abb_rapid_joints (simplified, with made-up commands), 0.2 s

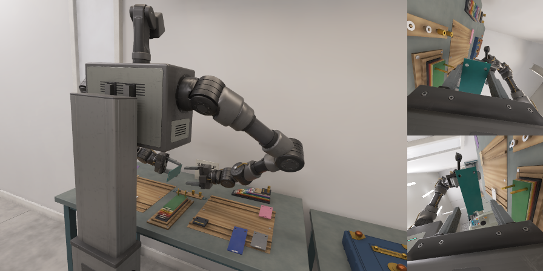R joints 46 48 -105 108 0 26 -55, 314 -72 1014, -9 98 -16, 2 -16 -99, 68. L joints 49 41 -109 108 11 11 -47, 362 22 1011, 9 -97 -21, 4 -21 98, 57. Torso joints 935. Base. Camera -576 -549 1437, 89 41 -21, 43 -90 7
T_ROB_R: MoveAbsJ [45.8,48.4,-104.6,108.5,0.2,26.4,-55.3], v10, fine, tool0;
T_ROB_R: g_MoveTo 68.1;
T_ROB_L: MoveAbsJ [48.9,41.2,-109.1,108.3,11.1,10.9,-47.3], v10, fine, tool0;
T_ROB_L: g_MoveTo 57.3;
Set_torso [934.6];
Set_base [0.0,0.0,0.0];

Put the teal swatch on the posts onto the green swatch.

T_ROB_R: MoveAbsJ [43.9,44.2,-104.3,103.9,5.4,31.9,-53.7], v150, fine, tool0;
T_ROB_L: MoveAbsJ [44.8,40.1,-107.5,104.2,16.5,19.8,-48.8], v100, fine, tool0;
T_ROB_L: g_MoveTo 47.2;
Set_torso [933.8];
